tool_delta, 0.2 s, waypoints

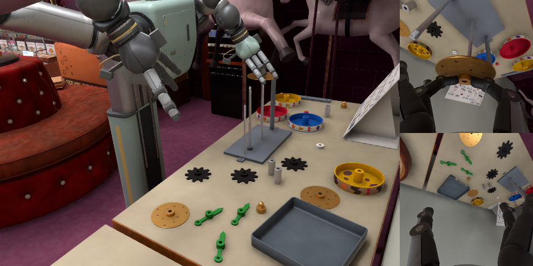R -71 220 645, 49 87 10, -8 -7 99, 126, tips 0 -76 145, 23 103 129, 0 74 147, -23 103 129. L 204 316 1116, 51 86 -1, -8 6 99, 19, tips 0 16 128, 23 -103 128, 0 -20 130, -23 -78 145. Base. Camera 1385, -3 43 90, 100 6 0

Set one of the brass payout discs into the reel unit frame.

R500500500t500500500i500500500r500500500 L501503504500499500486t500483488i500500500m500526484r500499499 B500500500
